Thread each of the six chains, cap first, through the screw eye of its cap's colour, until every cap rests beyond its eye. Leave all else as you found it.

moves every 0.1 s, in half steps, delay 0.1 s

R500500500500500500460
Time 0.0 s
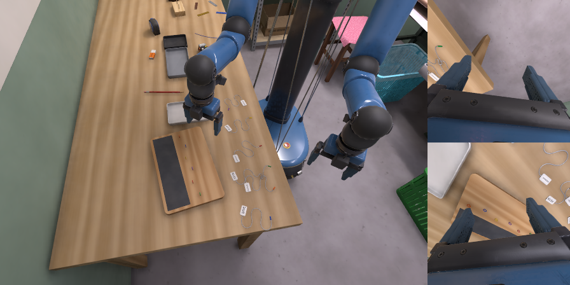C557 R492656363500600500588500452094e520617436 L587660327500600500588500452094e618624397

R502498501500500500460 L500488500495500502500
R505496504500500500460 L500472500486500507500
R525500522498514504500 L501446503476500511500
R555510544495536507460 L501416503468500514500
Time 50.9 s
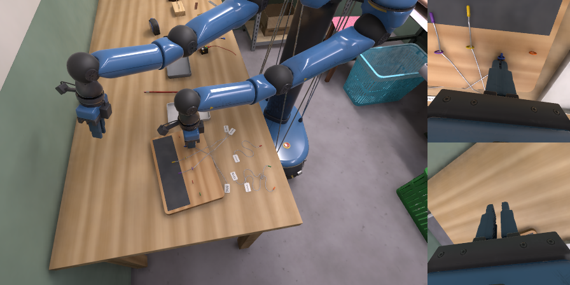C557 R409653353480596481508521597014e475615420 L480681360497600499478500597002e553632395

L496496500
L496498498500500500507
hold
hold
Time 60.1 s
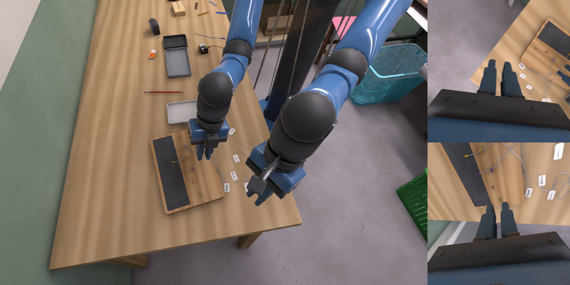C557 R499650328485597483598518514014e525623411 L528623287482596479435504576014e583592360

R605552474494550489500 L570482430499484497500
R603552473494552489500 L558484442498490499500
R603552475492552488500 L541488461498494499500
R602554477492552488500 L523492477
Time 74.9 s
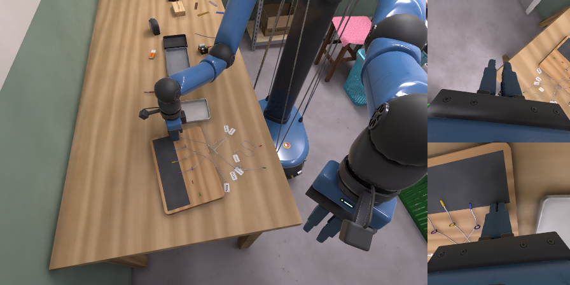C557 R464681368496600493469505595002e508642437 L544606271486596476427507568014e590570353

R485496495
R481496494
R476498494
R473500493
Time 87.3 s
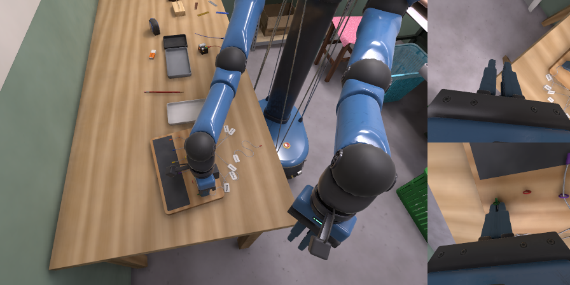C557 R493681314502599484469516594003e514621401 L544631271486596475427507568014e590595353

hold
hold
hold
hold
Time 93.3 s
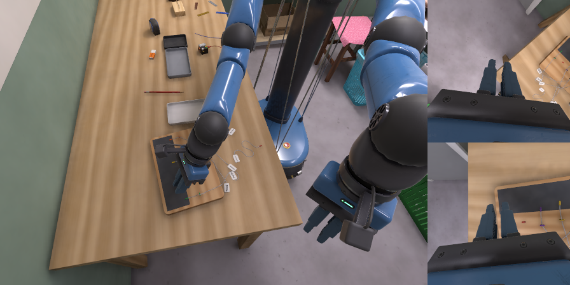C557 R476655309460588474463511592014e518603402 L545606271486596476427507568014e590571353

R515500511498504499500
R532506522495514496500 L499498502
R551512533485540485500
R566512539476568474500
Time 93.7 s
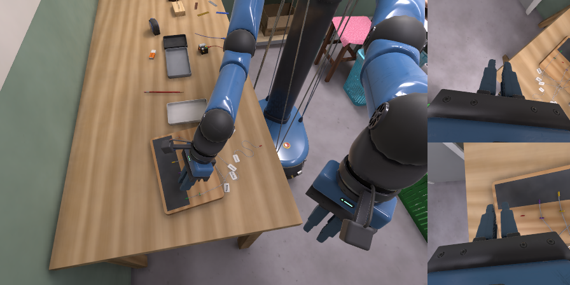C557 R482656313461589475479518596014e522613406 L544606271486596475427507568014e590570353

R570514544473582471500
R570514544473586471500
R570516545476584470500
R569516547478584471500
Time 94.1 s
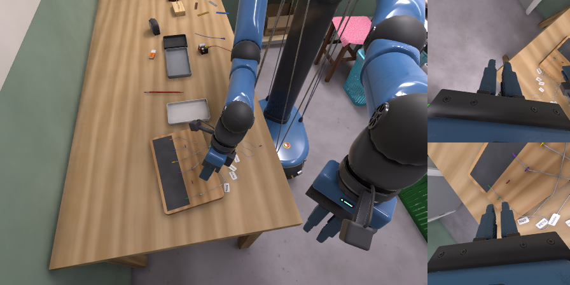C557 R498659323467592479544534583014e528625412 L544606271486596475427507568014e590570353

R566516548479584473500
R566518548480584476500
R565520550482586477500
R565522552483588475500
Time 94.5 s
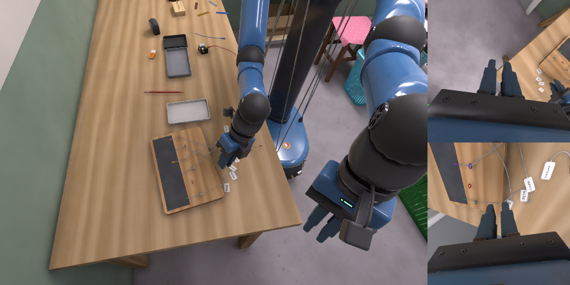C557 R512663334473595483589531532014e534634419 L544606271486596475427507568014e590570353

R563524556484590476500
R563524556485592478500
R560526557485594478500
R560530559484596478500
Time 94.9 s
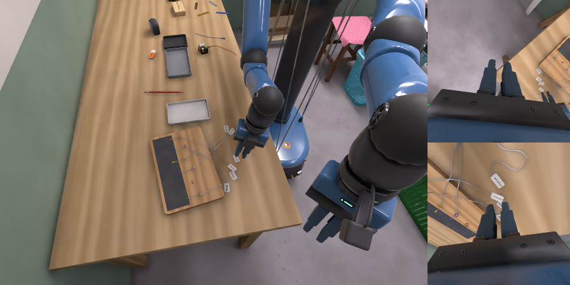C557 R526669346480597488592514462014e538642427 L544606271486596475427507568014e590570353

R558534558483596479500
R557536555485590480500
R547538547491564485500
R536538533501538492500
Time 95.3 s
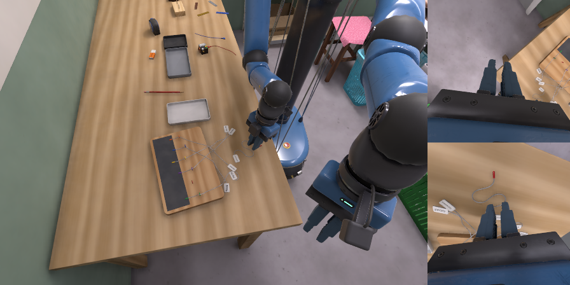C557 R538677358486598488552497415014e542650439 L544606271486596475427507568014e590570353

R521528518506518496500
R508516506507504499500
R502506501
hold
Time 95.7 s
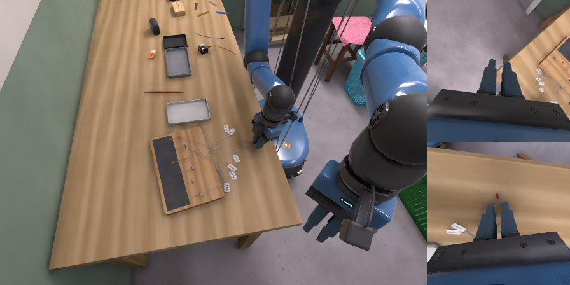C557 R541681360486599493545500411014e543650439 L544606271486596475427507568014e590570353

hold
hold
R500500500
R500504500
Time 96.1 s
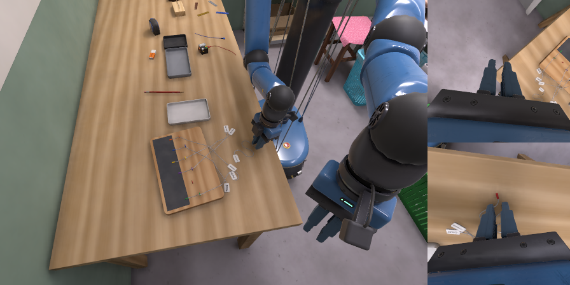C557 R541681360486599493545500411014e543650439 L544606271486596475427507568014e590570353

R500512500
R500516500
R500514500
R500512500
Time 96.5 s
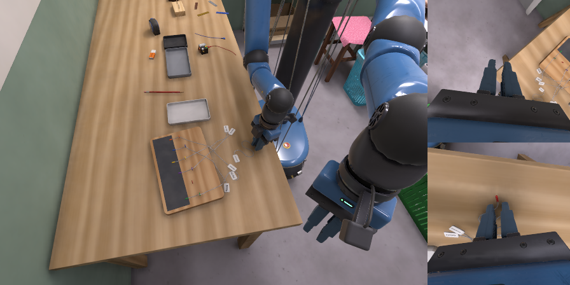C557 R541684360486599493545500411014e542650440 L544606271486596475427507568014e590570353

R500508500
R500504500
hold
R500500500500500500486
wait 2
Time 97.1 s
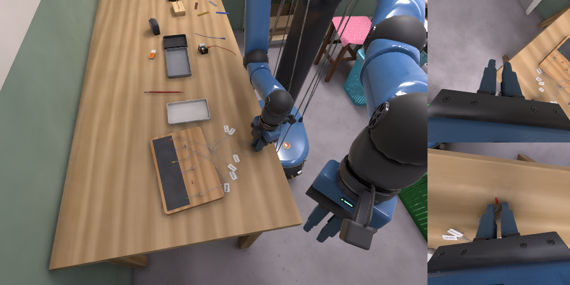C557 R540685360486599493545500411014e542651440 L544606271486596475427507568014e590570353

hold
hold
hold
R500496500
R500488500
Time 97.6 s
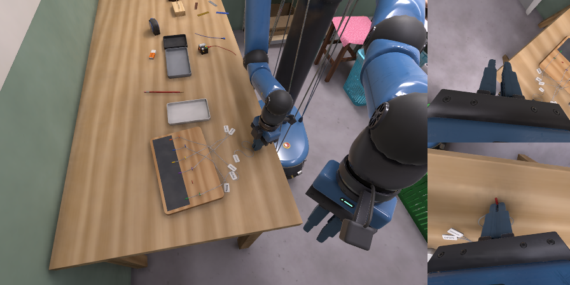C557 R540685360486599493545500411003e542650440 L544606271486596475427507568014e590570353

R500484500
hold
hold
hold
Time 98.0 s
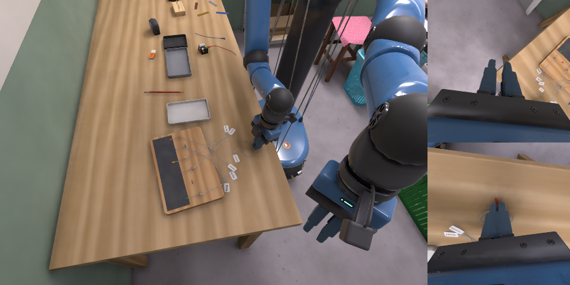C557 R540683360486599493545500411003e542650440 L544606271486596475427507568014e590570353

R498484499496500500500
R497468497491496500500
R489454486490474502500
R478446475492450503500
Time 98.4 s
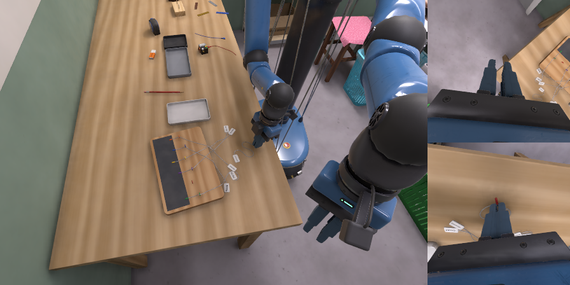C557 R539677359487598487553496415003e542650440 L544606271486596475427507568014e590570353

R472452464499428506500
R468466458509412510500
R464480456515406511500
R462486457518406510500
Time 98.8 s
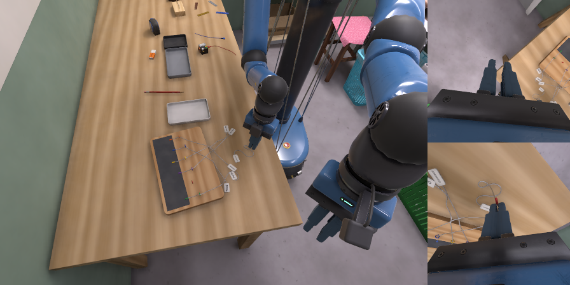C557 R532669350491598485593503463003e538645431 L544606271486596475427507568014e590570353

R461492459517406507500
R458498460513404506500
R457502464507404505500
R456504466502406505500
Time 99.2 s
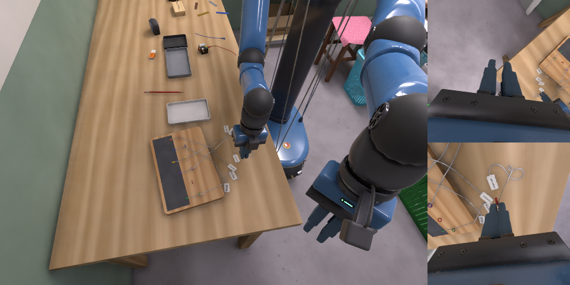C557 R523668341496599490593508535003e533637422 L544606271486596475427507568014e590570353

R453506469499406506500
R449508471498404506500
R448514475498404506500
R447516477497406507500
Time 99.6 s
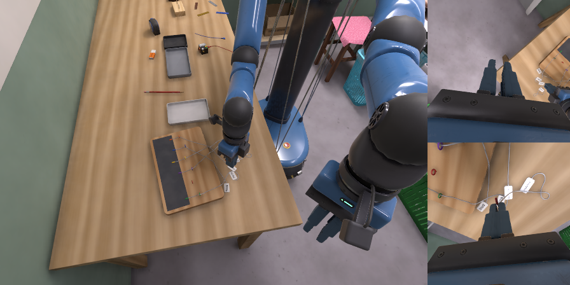C557 R512671334500599488545511588003e526631418 L544606271486596475427507568014e590571353

R444516478495406507500
R443520482495410507500
R441522481495426507500
R443522482495448507500
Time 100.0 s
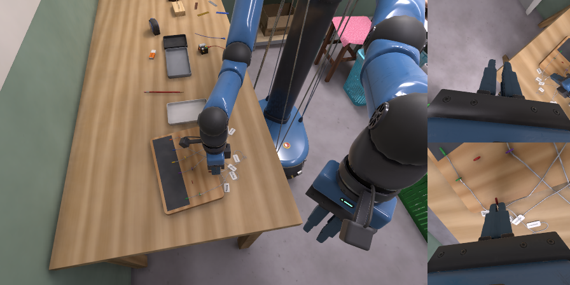C557 R499676329505599486481515597003e518625414 L544606271486596475427507568014e590570353

R454518485497474503500
R472512490499492502500
R487504494499498502500
R498500499
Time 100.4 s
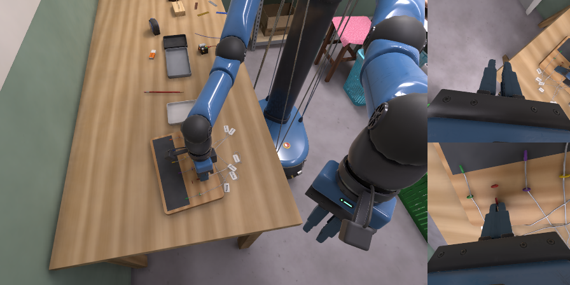C557 R492679327505599485469515594003e514619411 L544606271486596475427507568014e590570353

hold
hold
R498506499
R494512499
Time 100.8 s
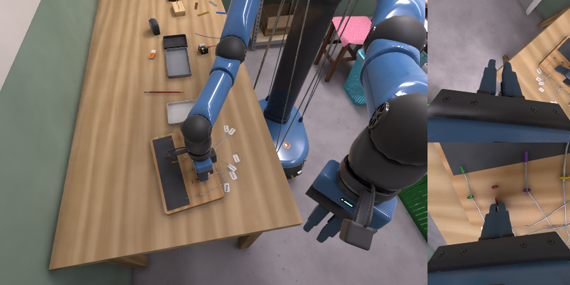C557 R492679327505599485469516594003e514619411 L544606271486596475427507568014e590570353

R492510499
R491506496
R491502496
R490498498
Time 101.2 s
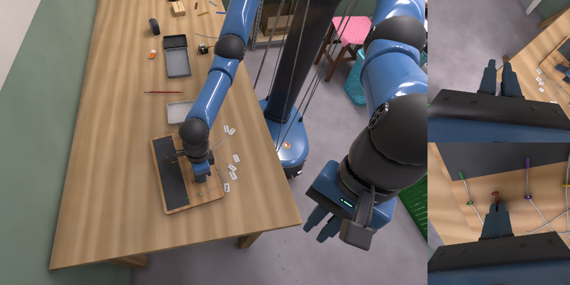C557 R490681326505599485469515594003e513616410 L544606271486596475427507568014e590570353

R490496498
R490498498
R490498498
R490498498
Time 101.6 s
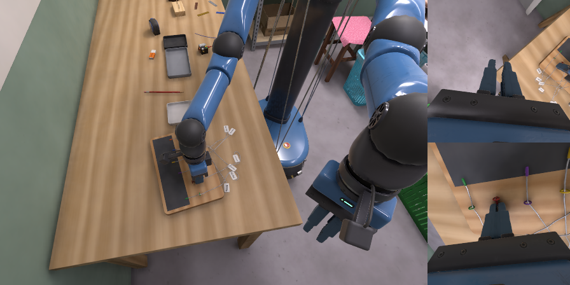C557 R488681325505599485469515594003e512613409 L544606271486596475427507568014e590570353

R492498499
R494500499500500500515
hold
R500498500
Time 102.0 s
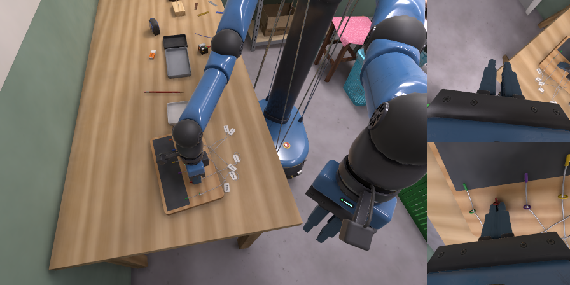C557 R486681325505599485469515594004e511611408 L544606271486596475427507568014e590570353

hold
hold
hold
hold
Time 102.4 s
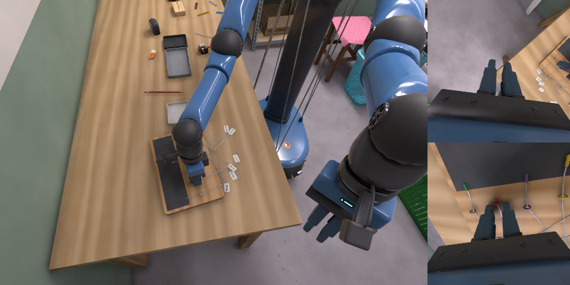C557 R486681325505599485469515594018e511611408 L544606271486596475427507568014e590570353

hold
R500496500
hold
hold
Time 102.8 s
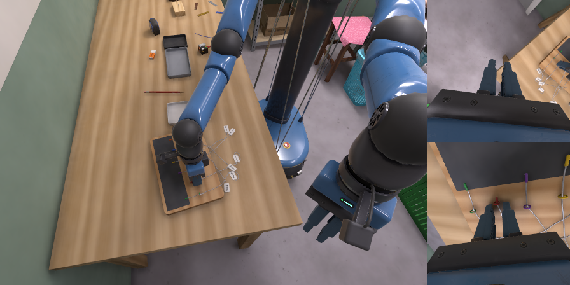C557 R486680325505599485469515594018e511611408 L544606271486596475427507568014e590570353

hold
R490498498499502508500
R478498495499502517500
R473500493499502522500
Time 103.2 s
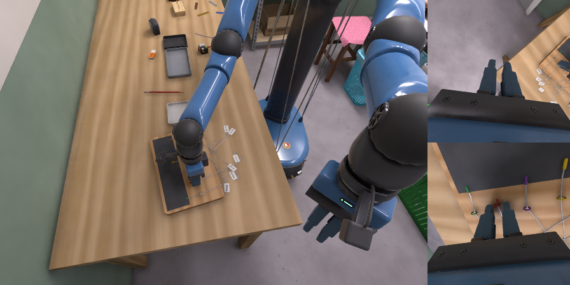C557 R484680324498599485469514594018e511612408 L544606271486596475427507568014e590570353

R473500493499504523500
R477500492498504519500
R485502495499502513500
R492500499
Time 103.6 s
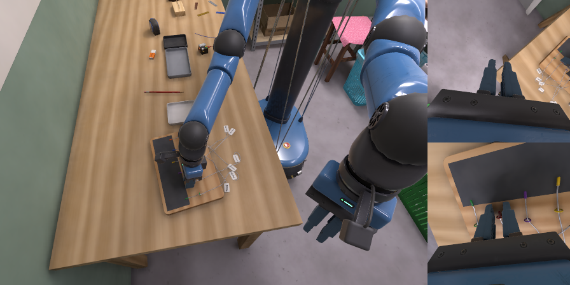C557 R479681323485598484470511595018e513611407 L544606271486596475427507568014e590570353

R497500501499500502500
hold
R500500500500500500482
hold
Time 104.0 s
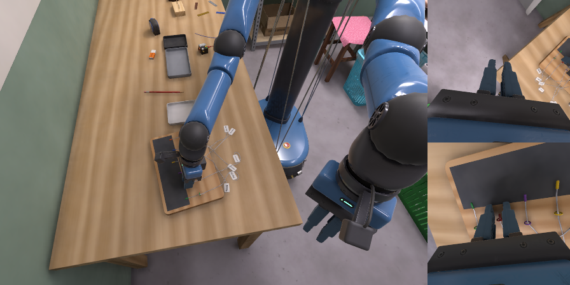C557 R478681323484597484470511595018e513611407 L544606271486596475427507568014e590570353

hold
hold
hold
hold
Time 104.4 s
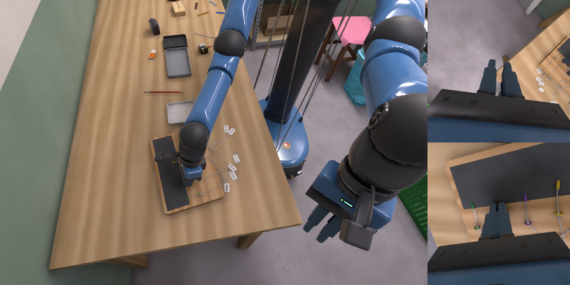C557 R478681323484597484470511595003e513611407 L544606271486596475427507568014e590570353

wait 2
R496498498498500504500
R492496499498500506500
R488496497499500508500
R483496495497498512500
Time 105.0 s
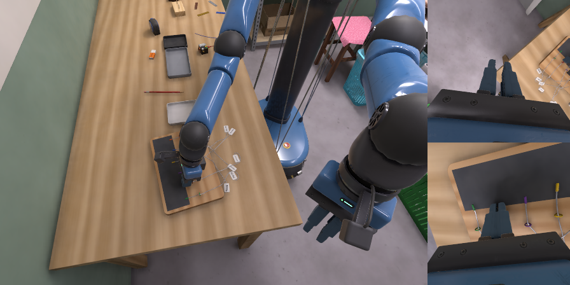C557 R477680322480596483469511595003e513612407 L544606271486596475427507568014e590570353

R477496492496498514500
R475498491494498513500
R475496491494498515500
R478500495496498514500
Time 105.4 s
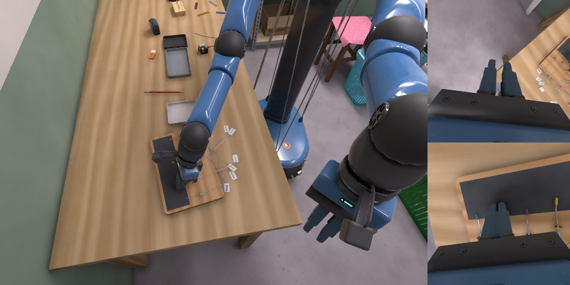C557 R471680320470593479466511594003e513613408 L544606271486596475427507568014e590570353

R485500495498498510500
R489498495497498507511
hold
R497500501
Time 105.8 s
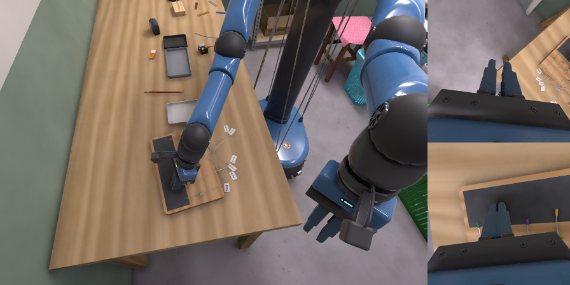C557 R469680319466591477465510593003e514613408 L544606271486596475427507568014e590570353

hold
hold
hold
hold
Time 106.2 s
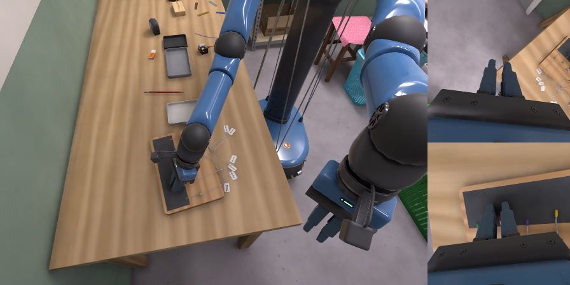C557 R469680319466591477465511593014e514613408 L544606271486596475427507568014e590570353

hold
R501486503
R498470506500502500540
R489450519499504497540
R481436540498508495540
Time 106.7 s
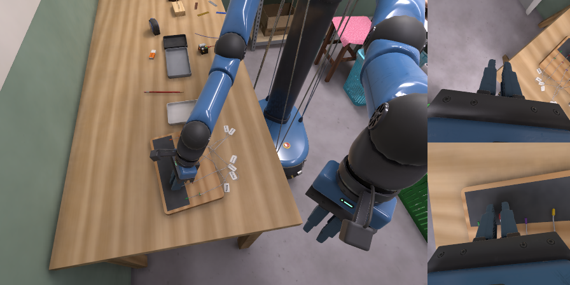C557 R468675320466591477466511593014e513617410 L544606271486596475427507568014e590570353

R468434564495514491540
R458442582494520489540
R452454590494520489540
R450462594495520487540
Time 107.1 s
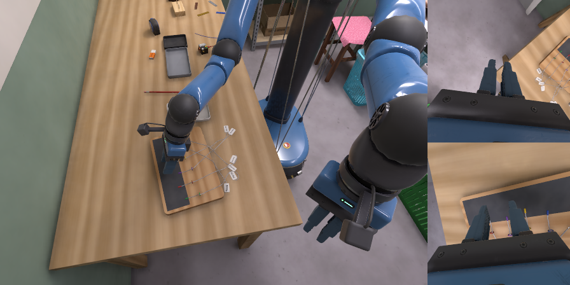C557 R461661335469592477478517596051e509629421 L544606271486596475427507568014e590570353

R449470598497520488536
R448476600497518488500
R447482601497518488500
R449486598496520489500
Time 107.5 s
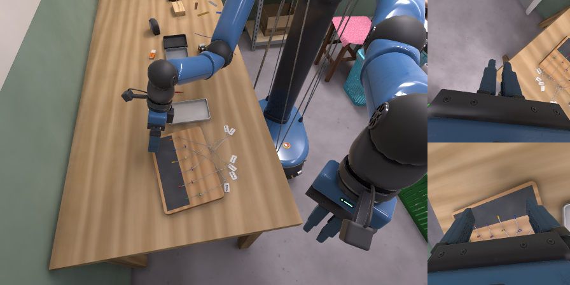C557 R449655356475594477493522597094e503636432 L544606271486596475427507568014e590570353

R455490588498518490500
R464494574500512491500
R474498550500508496500
R485498529
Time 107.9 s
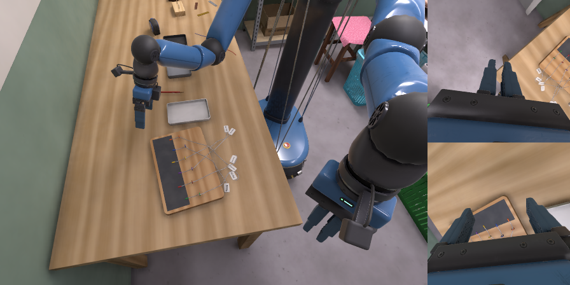C557 R440653374478595477506524597094e498639439 L544606271486596475427507568014e590570353

R494498515
hold
hold
hold
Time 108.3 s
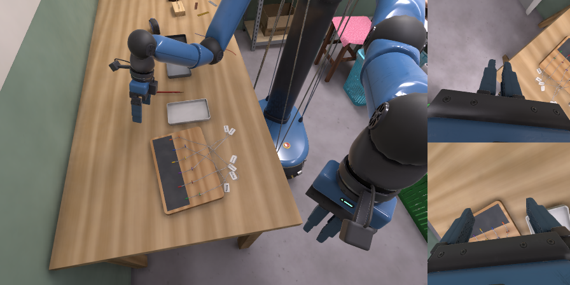C557 R439653377478595478506524597094e498639440 L544606271486596475427507568014e590570353

hold
hold
hold
hold
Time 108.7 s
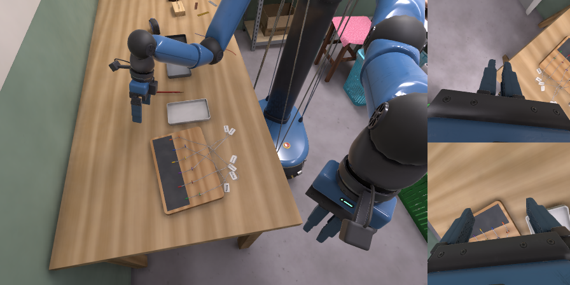C557 R439653377478595478506524597094e498639440 L544606271486596475427507568014e590570353

hold
hold
hold
hold
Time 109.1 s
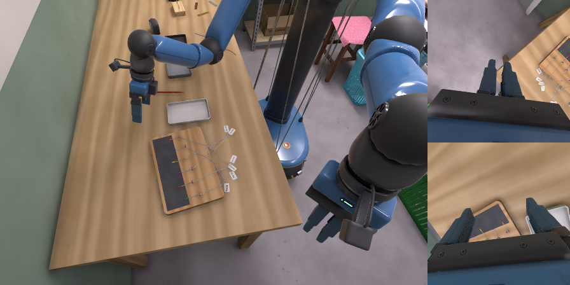C557 R439653377478595478506524597094e498639440 L544606271486596475427507568014e590570353

done
